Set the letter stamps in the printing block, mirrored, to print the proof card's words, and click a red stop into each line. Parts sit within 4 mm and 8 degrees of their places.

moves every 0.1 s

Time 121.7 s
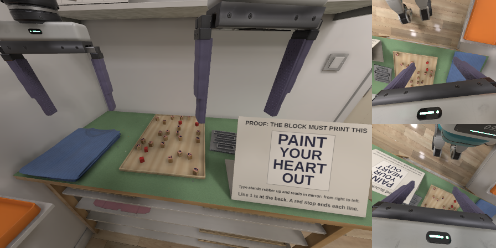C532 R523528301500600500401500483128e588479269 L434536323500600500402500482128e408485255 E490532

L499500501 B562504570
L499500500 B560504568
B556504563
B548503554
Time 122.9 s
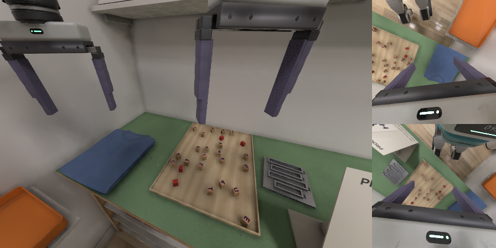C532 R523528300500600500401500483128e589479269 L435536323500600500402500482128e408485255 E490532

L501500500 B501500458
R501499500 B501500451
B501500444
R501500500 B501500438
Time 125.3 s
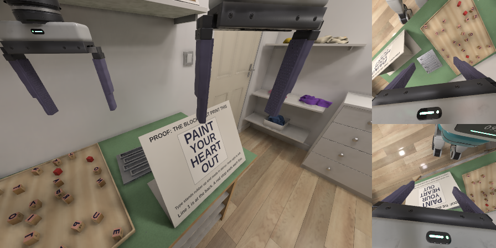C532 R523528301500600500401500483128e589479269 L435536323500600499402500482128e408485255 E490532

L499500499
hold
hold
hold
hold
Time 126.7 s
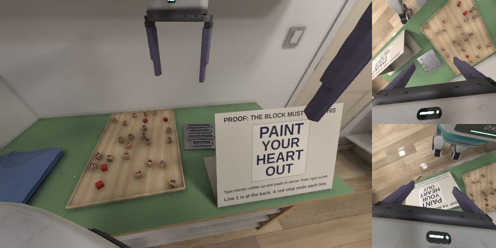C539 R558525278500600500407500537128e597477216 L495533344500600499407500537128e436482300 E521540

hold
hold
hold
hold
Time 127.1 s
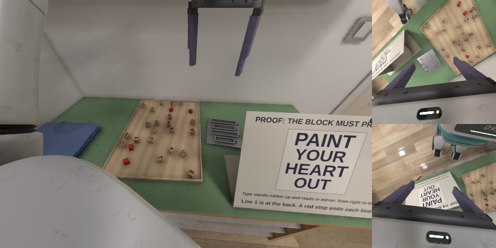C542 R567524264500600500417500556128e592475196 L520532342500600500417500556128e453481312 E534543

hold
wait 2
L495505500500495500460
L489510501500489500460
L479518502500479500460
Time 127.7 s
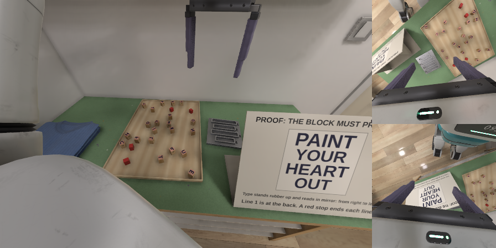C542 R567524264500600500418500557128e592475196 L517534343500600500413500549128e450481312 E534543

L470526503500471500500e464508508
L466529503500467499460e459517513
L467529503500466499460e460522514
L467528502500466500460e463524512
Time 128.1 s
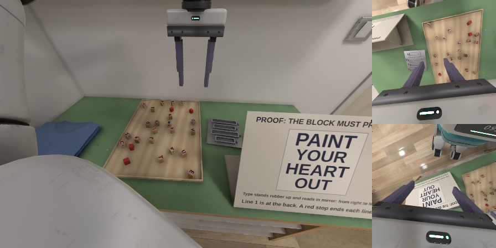C542 R567524264500600500418500557128e592475196 L504546344501600500400501504054e434487317 E534543

L467528502499466500477e465522507
L466528503499465500500e466522504
L466527503500465500500e467525504
L465527503500465500500e467529503
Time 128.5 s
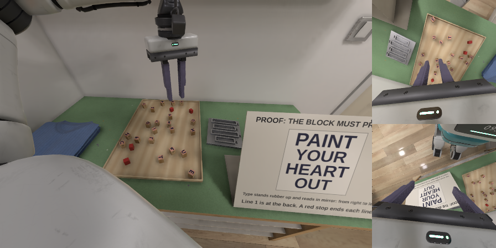C542 R567524264500600500417500557128e592475196 L489558345501600500412501453031e418498319 E534543

L465527503499465500500e469527499
L465527503499465500500e470528497
L465526503500464501500e470530495
L464526503500464501500e472530493
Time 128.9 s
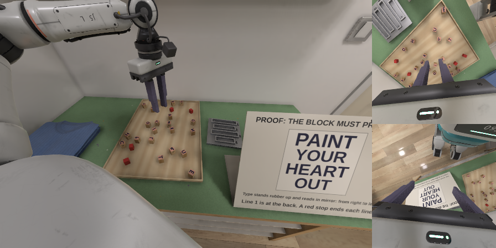C542 R567524264500600500418500557128e592475196 L474570347500600500448500414031e404511318 E534543

L464525503499463500500e473533491
L464524503499463500500
L463524503500463500500
L463523503500462500500
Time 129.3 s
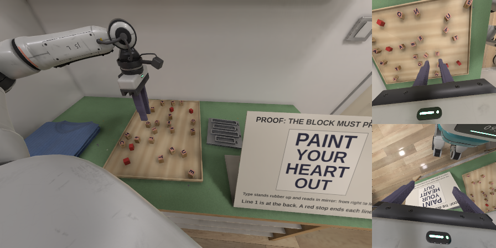C542 R567524264500600500418500557128e592475196 L458581348501600500502500400031e392525313 E534543

L463523503500462501500
L462522504500462501500
L462520504500462500500
L465516503500464500500
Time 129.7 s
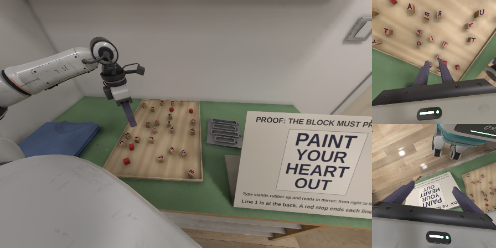C542 R567524264500600500418500557128e592475196 L443590350501600500550500413031e383539304 E534543

L469513503500469501500
L476509502500476501500e493508488
L484505501500484500500e495503491
L491505500500491500500e498503495
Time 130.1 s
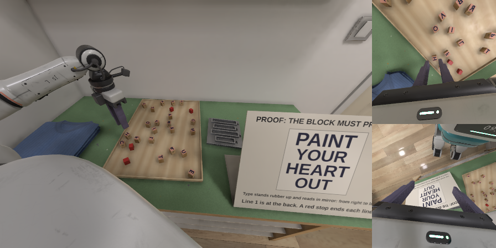C542 R567524264500600500418500557128e592475196 L431595351501600500583499444031e379544298 E534543

L496505501500496501500e499503498
L499504501
L500503500
hold
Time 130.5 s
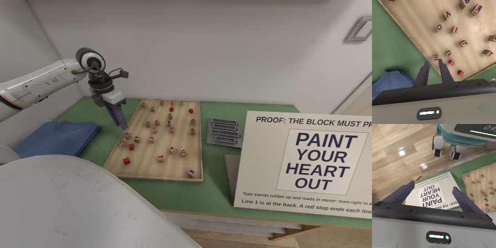C542 R567524264500600500418500557128e592475196 L429596351500600500585500447031e379545297 E534543

hold
hold
L503507498
L505513495500499499500
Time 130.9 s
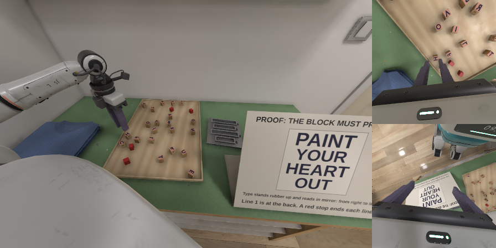C542 R567524264500600500418500557128e592475196 L430599350500600500585500447031e379545297 E534543

L504519496
L502523498500499500500
L501523499
L501520499
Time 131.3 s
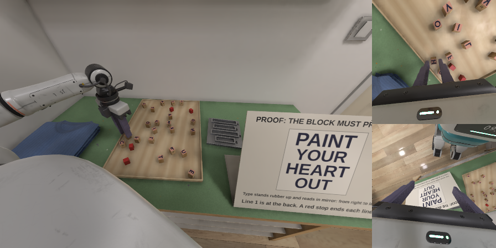C542 R567524264500600500418500557128e592475196 L431608349500600499586500448031e379546296 E534543

L500514500
L500508500501500500469
L500503500
hold
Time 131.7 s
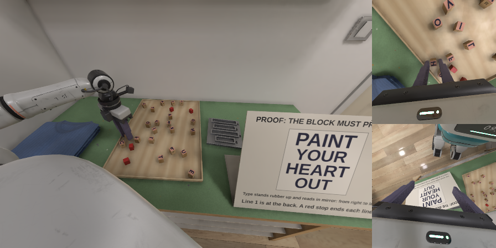C542 R567524264500600500418500557128e592475196 L431611349500600500586500448031e378546296 E534543

hold
hold
hold
L500499500
L500491500
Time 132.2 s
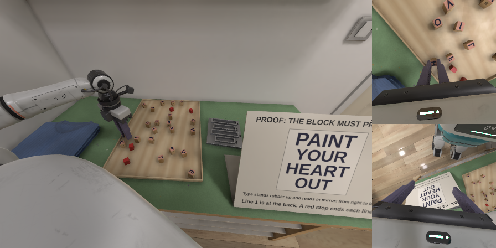C542 R567524264500600500418500557128e592475196 L431611349500600500586500448019e378546295 E534543

L500483500
L500477500
L501474500
L509478500499503500500
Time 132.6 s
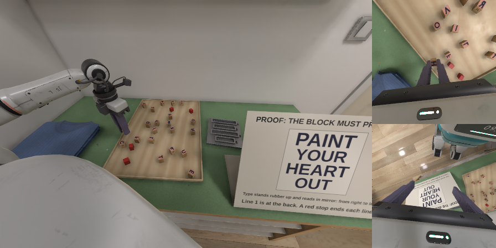C542 R567524264500600500418500557128e592475196 L431602349500600501586500448019e378545296 E534543

L521484501499506500500
L538489502500510500500
L553493502500514500500
L560496502500517500500
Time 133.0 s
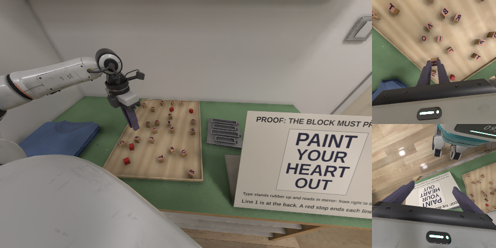C542 R567524264500600500418500557128e592475196 L447596350499600500577501436019e385536307 E534543

L561499502500517499500
L561500502500517499500e541471534
L561500502500517499500e546471531
L561499502500517499500
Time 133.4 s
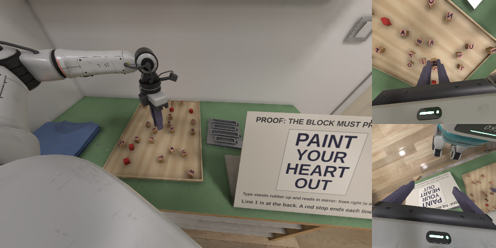C542 R567524264500600500418500557128e592475196 L473596350499600500558501419019e404523322 E534543

L561500502500517499500
L561500503500517498500
L561500503500517498500
L561500503501517499500
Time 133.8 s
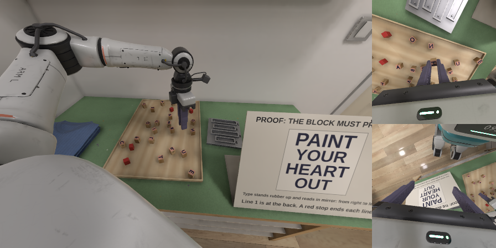C542 R567524264500600500418500557128e592475196 L499596351499600499536499407019e428518332 E534543

L561500503501517499500
L561500503501516499500e559499504
L561500504501516499500e560501499
L561499504501517499500
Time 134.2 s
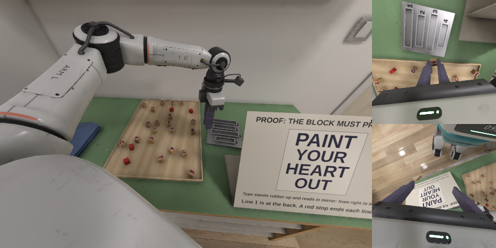C542 R567524264500600500418500557128e592475196 L526596352499600500511500401019e454518333 E534543

L559500504501517499500
L553500503501515499500
L546500503501513499500
L535501503501510499500
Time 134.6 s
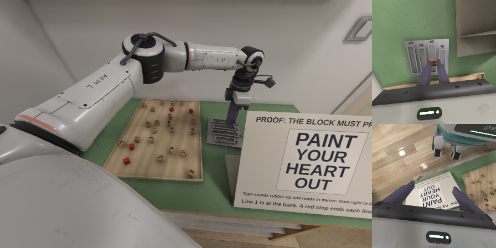C542 R567524264500600500418500557128e592475196 L549596352500600499488499401019e479522328 E534543

L524505503501506499500
L513508503501503499500
L505509502
L501507502500501500500
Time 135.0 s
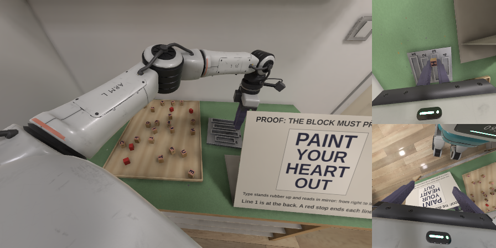C542 R567524264500600500418500557128e592475196 L556599352500600500482500402019e487526324 E534543

L500505501
L500503500
hold
hold
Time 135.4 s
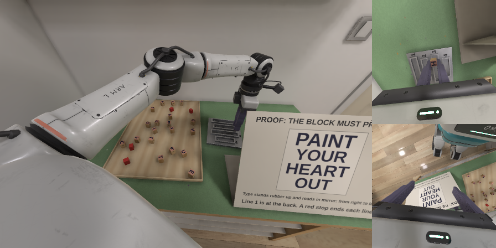C542 R567524264500600500418500557128e592475196 L556600352500600500482500402019e487527324 E534543

hold
L499503498
L498507496
L499511497
L500513499500499500500
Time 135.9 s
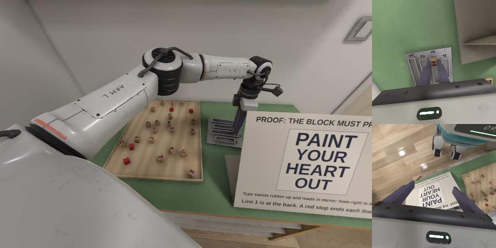C542 R567524264500600500418500557128e592475196 L556603351500600500482500402019e486528325 E534543

L500512500
L500510500
L501508500
L502507500
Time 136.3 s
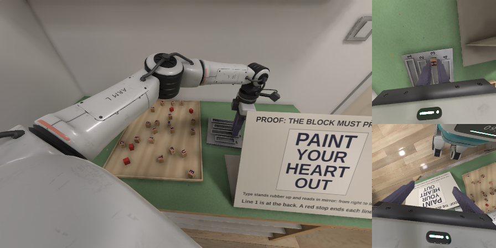C542 R567524264500600500418500557128e592475196 L556608351500600500482500402019e486530325 E534543

L502505500
L501503500
hold
hold
L500500500500500500512
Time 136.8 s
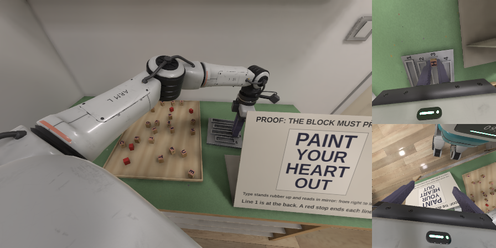C542 R567524264500600500418500557128e592475196 L557609351500600500482500402019e487531324 E534543

hold
hold
hold
hold
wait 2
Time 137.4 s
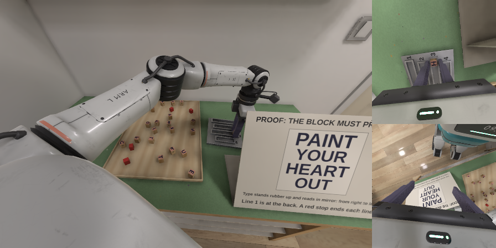C542 R567524264500600500418500557128e592475196 L557609351500600500482500402031e487531324 E534543

L500495499
L500489499
L500484500
L498483501
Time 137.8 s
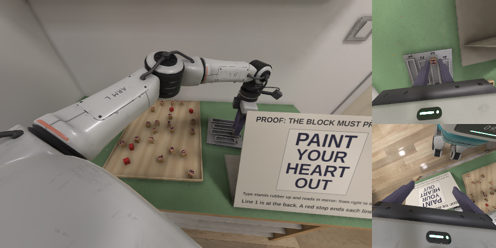C542 R567524264500600500418500557128e592475196 L557605351500600500482500402031e487529324 E534543

L490485500500496500500
L478488498500490500500
L462491494500483500500
L448494489500477500500e443480518
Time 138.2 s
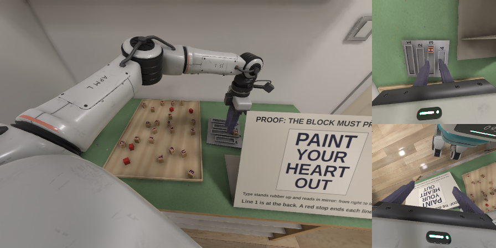C542 R567524264500600500418500557128e592475196 L547600350500600501497501400031e475523329 E534543

L442497482499474500500e438479513
L441499474499472500500
L445501464499471500500
L451501456498471501500
